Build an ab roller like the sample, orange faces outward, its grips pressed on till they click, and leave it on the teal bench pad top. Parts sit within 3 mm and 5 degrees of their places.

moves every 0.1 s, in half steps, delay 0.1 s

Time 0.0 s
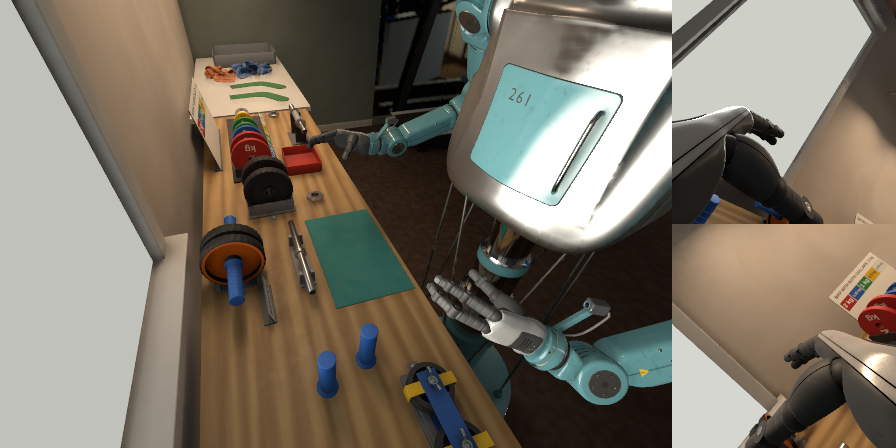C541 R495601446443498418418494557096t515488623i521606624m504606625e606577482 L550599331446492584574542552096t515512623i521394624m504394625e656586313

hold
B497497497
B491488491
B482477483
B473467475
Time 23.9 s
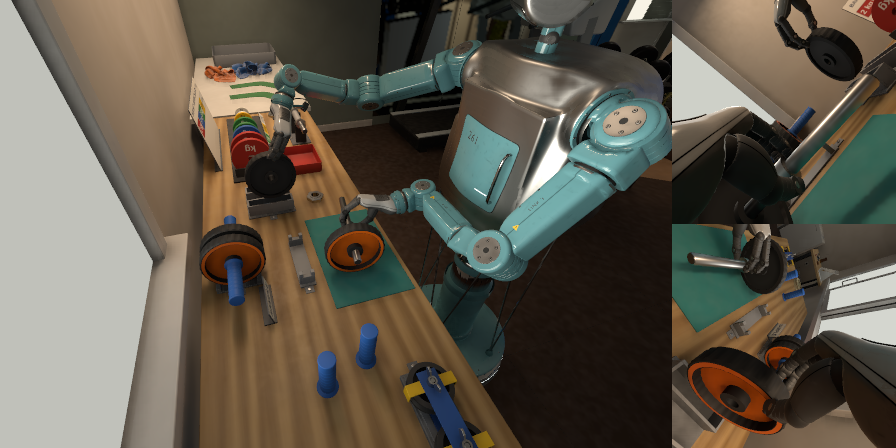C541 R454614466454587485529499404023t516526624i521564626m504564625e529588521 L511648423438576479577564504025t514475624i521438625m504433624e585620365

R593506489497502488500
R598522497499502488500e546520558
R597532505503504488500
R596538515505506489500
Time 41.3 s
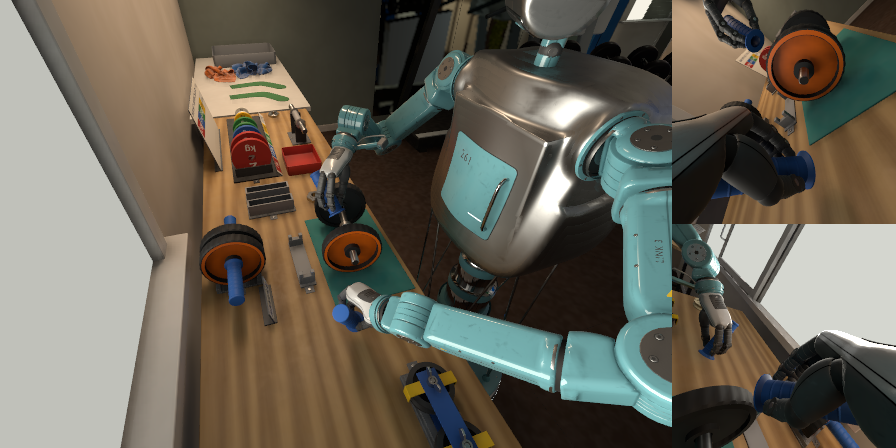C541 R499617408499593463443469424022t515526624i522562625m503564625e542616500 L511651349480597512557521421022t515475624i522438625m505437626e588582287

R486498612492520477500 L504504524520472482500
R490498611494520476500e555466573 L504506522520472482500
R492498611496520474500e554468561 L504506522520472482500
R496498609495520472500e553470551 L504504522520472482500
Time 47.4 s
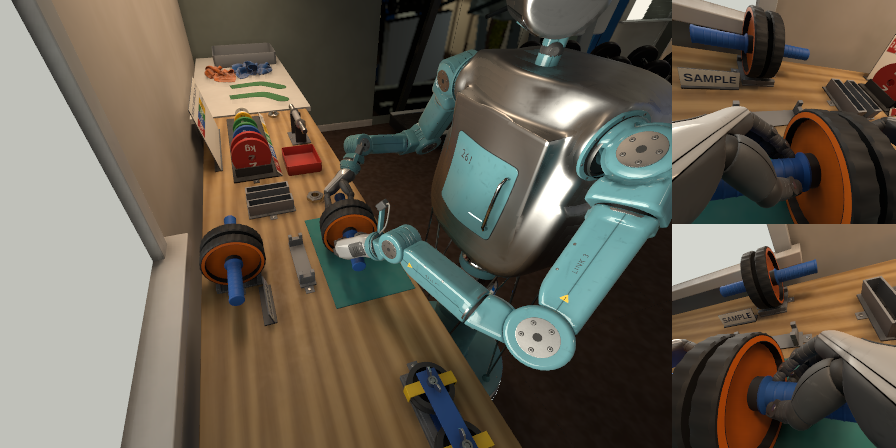C541 R506647433529558424406534490021t511526624i521561624m502564625e578622510 L510647406504555584592466519022t510476624i521440624m505437626e581614316

R513508463 L502506542
R513510465 L502506544
R513510467 L504506542
R513510469 L506506538
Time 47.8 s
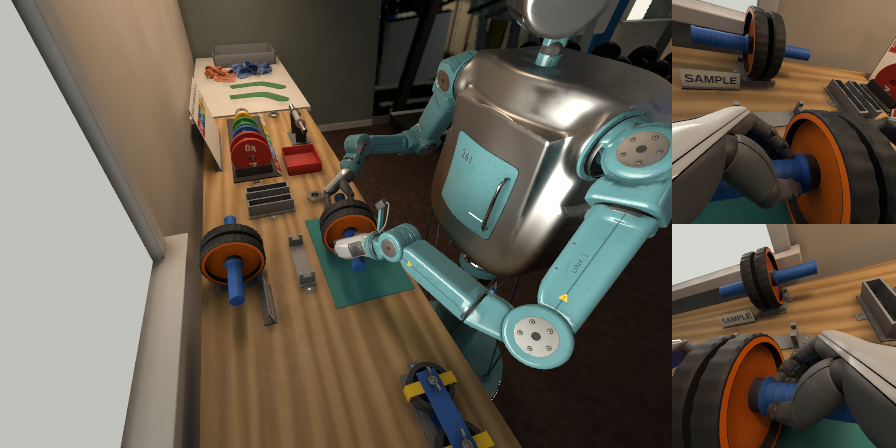C541 R506647433528558424406533491022t509526624i521560624m502564625e578623509 L510647406503555583592466520022t509477624i520441623m505438625e580615317

R512510477 L505506530
R509510487 L506506522
R508510495 L507506511
R506508503 L508504501
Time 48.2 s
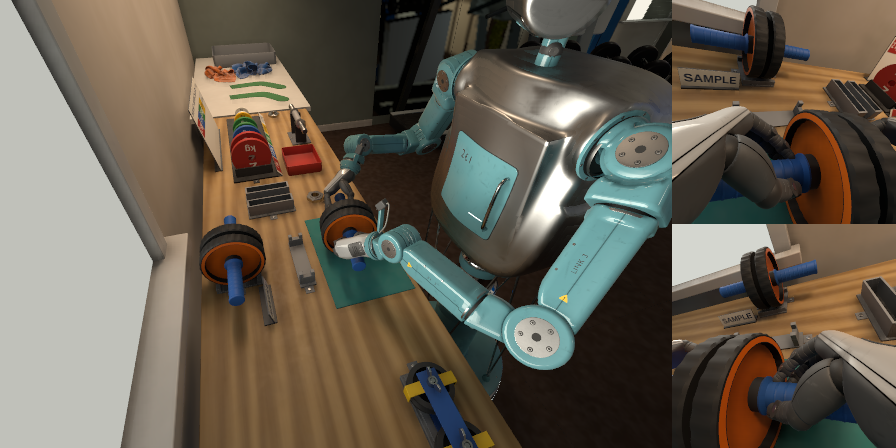C541 R506647433528558423406534490021t510526624i521560624m502564625e578622510 L510647406503554584592466519022t510477624i521441623m506438626e581615316

R505508508 L508504497
R501508510 L505506493e501494490
Rt508545478 L503506492
hold
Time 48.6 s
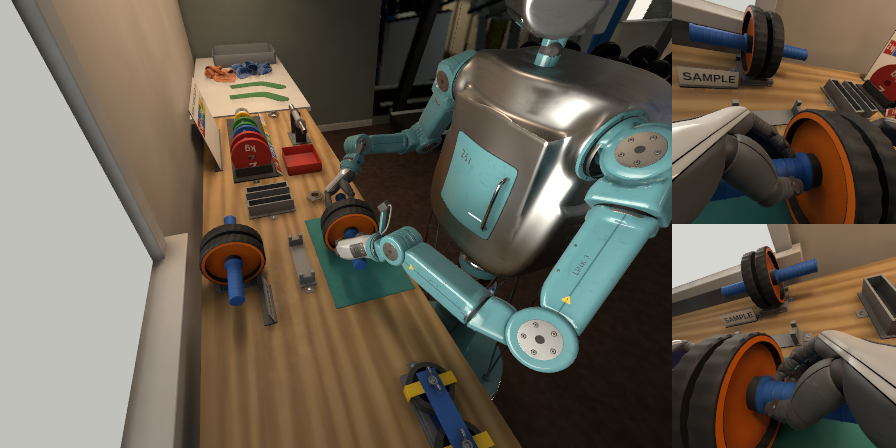C541 R507647434530556423407534489022t513526624i522561624m502564625e578622511 L511647406504553585592466517022t513476624i521440624m506437626e581614315

Lt506455479m499519491
hold
Rt504535486i498480491m502487495 Lt504464486i499521491m499514493
R499506508t501513497i499493498m501495499 Lt501487497i499507498m500505498
Rt500499500i500501500m500501500 L501504492t500501500i499499500m501500500
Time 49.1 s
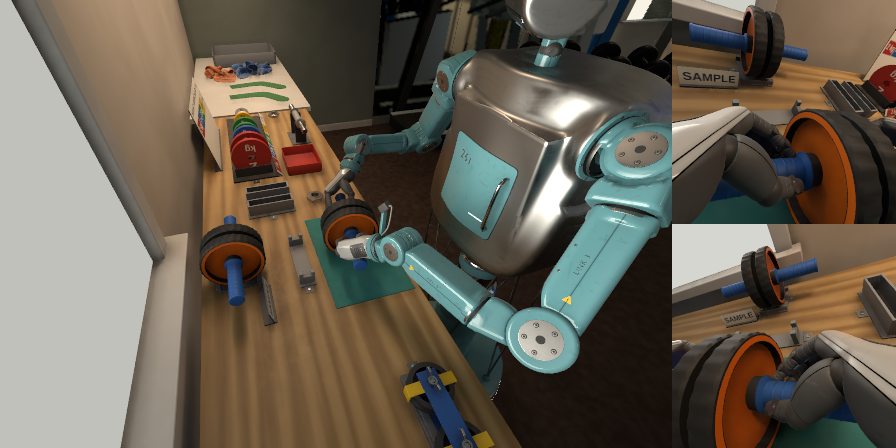C541 R507647434530556423407534489022t513526624i522561624m503565626e578622511 L511647406504553585592466517022t513476624i524441624m505437626e581614315

Rt500499500i500501500 Lt500501500i498497500m501499500
R499504506t499499499i500501499m499502499 Lt500501500i499498500m501498500
Rt499499500i500502500m499502500 Lt500501500i499498500m501498500
Rt499496499i500506500m500505499 Lt500504499i499495500m500493499
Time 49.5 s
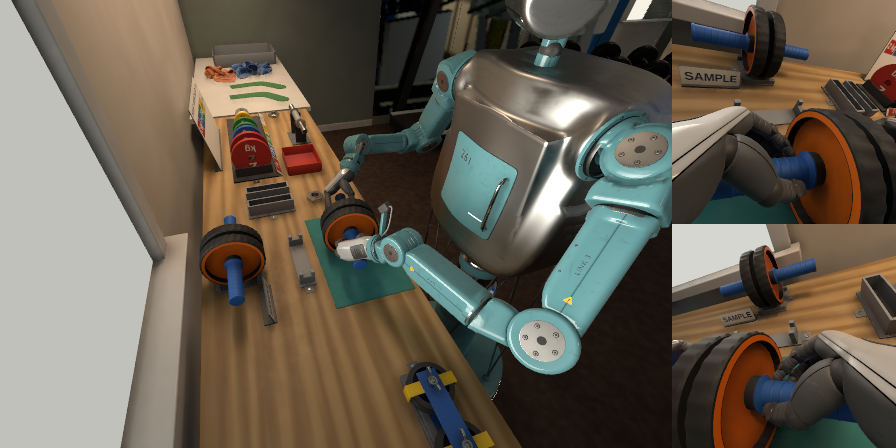C541 R507648435530556423407534489027t514523624i523564625m502566626e579622511 L512648405504553585592466517028t513479624i522437625m506435627e582614314

R498500504t501491500i499513501m501510500 L500500496t501508499i499486500m499489499
R497496508t501488500i499521500m501514500 L499496492t501511500i499478500m499485499
R494486519t502486500i499519500m501516500 L498486480t501513500i499478500m499484499
R489476529t501491500i499511500e495490513 L499476468t501509500i500488500m499488499
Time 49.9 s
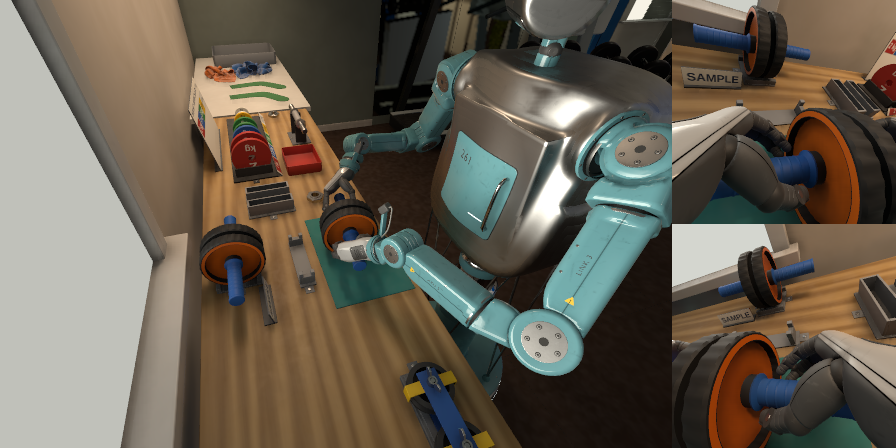C541 R506647437530557423407534489051t514513624i522581625m503578626e578621512 L512647404504553584592466517052t514487624i521419625m505422626e582613314

R485460538i499503500 L498460462498498500500i500497500
R482444542m501502500 L498442458t501501500
R482428542 L498426460498498498500
R483418536 L497416464
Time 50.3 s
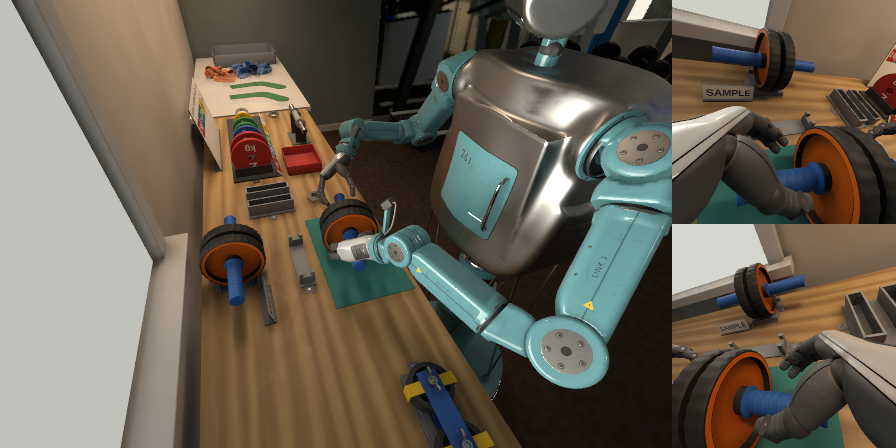C541 R503637445530557423407534489066t515506624i521587625m504587625e576617516 L511637395503554584592466519067t515494624i521412625m504413625e583608307

R489418529 L499420468
R494428523 L499430472502502500500e493458471
R498446516 L498450478
R497464510 L498468484502504500500
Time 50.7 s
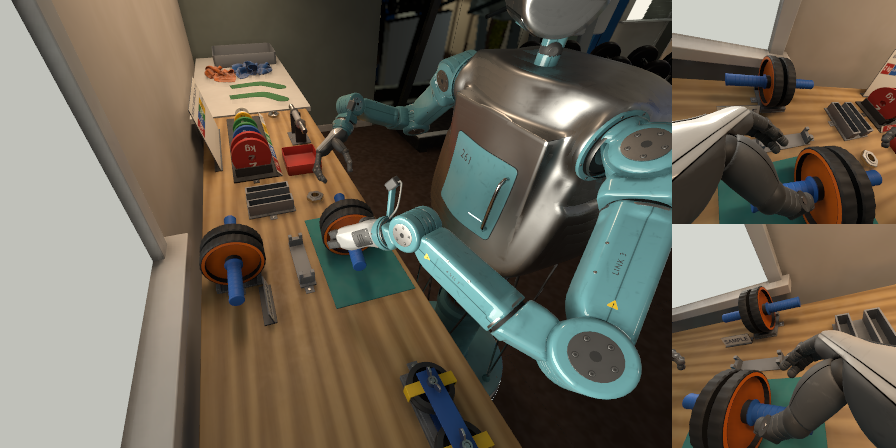C541 R501621451529557423407534489066t515506624i521587625m504587625e571611522 L511621389503554584592465519066t515494624i521413625m504412625e581600300

R498484504 L499486492
hold
R500500500 L500500500
hold
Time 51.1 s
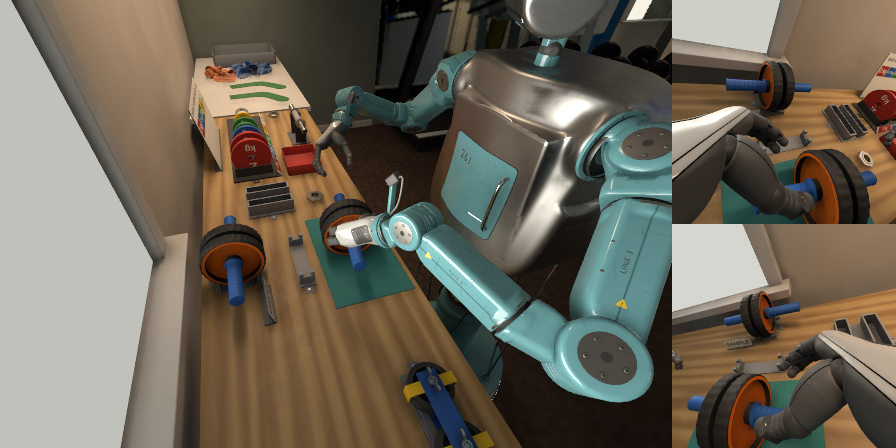C541 R501617452530557423407534489066t515506624i521587625m504587625e569609524 L511618387505554584592465517066t515494624i521413625m504412625e581597298

hold
hold
hold
hold
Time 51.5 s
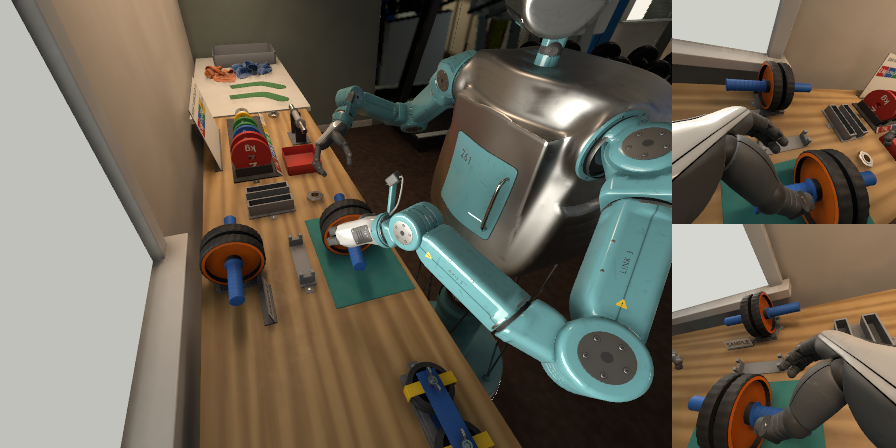C541 R501617452530557423407534489066t515506624i521587625m504587625e569609524 L511618387505554584592465517066t515494624i521413625m504412625e581597298

hold
hold
hold
hold
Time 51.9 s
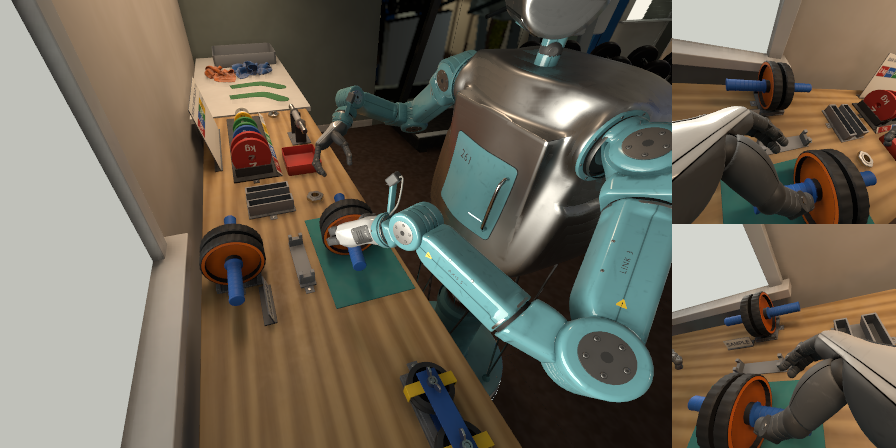C541 R501617452530557423407534489066t515506624i521587625m504587625e569609524 L511618387505554584592465517066t515494624i521413625m504412625e581597298

done
